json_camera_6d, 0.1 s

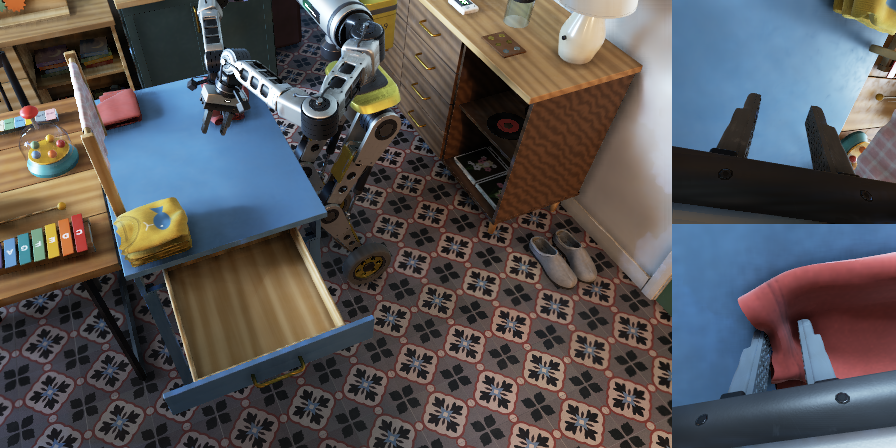R -360 -353 1821, -3 62 79, -39 -73 56, 27. L -331 -258 1522, -39 71 58, -83 0 -56, 42. Base. Camera 1949, 0 -65 -76
{"right": {"position": [-0.360, -0.353, 1.821], "rotation": [-0.918, 0.296, -0.263, -0.395, -0.730, 0.559], "gripper": 0.027}, "left": {"position": [-0.331, -0.258, 1.522], "rotation": [0.396, 0.699, -0.595, -0.830, -0.004, -0.557], "gripper": 0.042}, "base": [0.000, 0.000, 0.000]}

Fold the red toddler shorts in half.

{"right": {"position": [-0.361, -0.354, 1.825], "rotation": [-0.918, 0.299, -0.260, -0.395, -0.728, 0.560], "gripper": 0.023}, "left": {"position": [-0.331, -0.258, 1.522], "rotation": [0.396, 0.699, -0.595, -0.831, -0.003, -0.556], "gripper": 0.042}, "base": [0.000, 0.000, 0.000]}
